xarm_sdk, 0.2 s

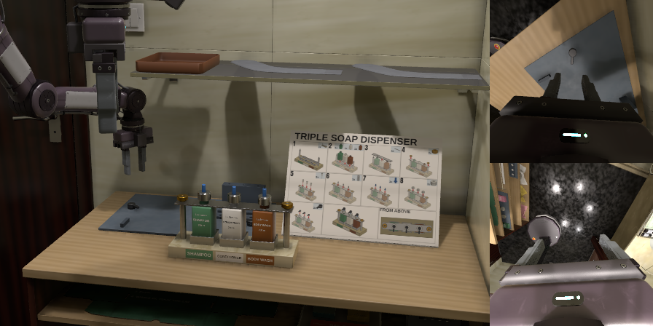R 389 -468 539, 0 0 -100, 0 -100 0, 110. L 412 635 140, 1 0 -100, 82 57 0, 41. Base. Camera 424 -1346 721, 15 95 -28, 99 -16 1
right.set_servo_cartesian([389.1, -468.3, 539.0, -179.9, 0.2, 0.1])
right.set_gripper_position(850)
left.set_servo_cartesian([411.7, 634.8, 139.6, 179.8, 0.3, 125.1])
left.set_gripper_position(317)
base.move(0.0, 0.0, 0.0)

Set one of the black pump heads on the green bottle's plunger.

right.set_servo_cartesian([389.1, -468.2, 539.1, -179.9, 0.2, 0.1])
left.set_servo_cartesian([400.3, 656.4, 139.5, 179.8, 0.3, 127.1])
base.move(-0.1, 0.0, 0.0)
